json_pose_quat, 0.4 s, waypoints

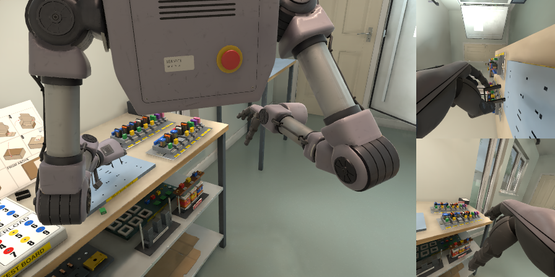R 316 -239 211, 45 38 -81, 89 -17 42, 96, tips 15 -12 123, 26 105 124, 5 106 125, -16 106 122, -40 102 103. L 467 216 96, 83 7 -56, -28 91 -31, 18, tips 15 -23 124, 22 -69 125, 5 -45 63, -12 -43 56, -28 -41 51. Base. Camera -604 120 655, 87 -22 -44, -26 -97 -3
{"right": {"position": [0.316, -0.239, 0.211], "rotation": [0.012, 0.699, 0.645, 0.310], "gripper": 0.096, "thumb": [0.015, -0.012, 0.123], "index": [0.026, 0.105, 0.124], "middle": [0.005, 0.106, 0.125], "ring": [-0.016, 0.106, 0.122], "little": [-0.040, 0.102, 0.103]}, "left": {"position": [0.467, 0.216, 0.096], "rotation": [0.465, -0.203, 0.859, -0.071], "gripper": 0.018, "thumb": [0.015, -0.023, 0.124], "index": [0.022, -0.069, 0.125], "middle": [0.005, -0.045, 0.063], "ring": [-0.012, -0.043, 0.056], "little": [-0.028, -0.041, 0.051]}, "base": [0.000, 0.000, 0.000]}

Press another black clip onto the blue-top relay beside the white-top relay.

{"left": {"position": [0.469, 0.164, 0.074], "rotation": [0.554, -0.068, 0.828, -0.053], "gripper": 0.004, "thumb": [0.017, -0.039, 0.120], "index": [0.021, -0.053, 0.121]}}
